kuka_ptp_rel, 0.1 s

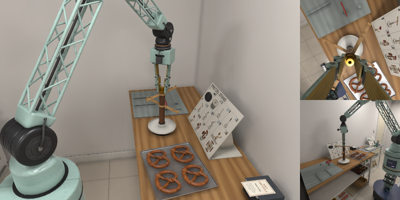R joints 47 32 99 0 49 166, 553 -567 295, 0 0 -100, -55 -83 0, 31. Torso joints 155. Base. Camera -647 -336 862, 88 -11 -47, -14 -99 -2

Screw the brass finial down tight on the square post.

GRIP(42.1)
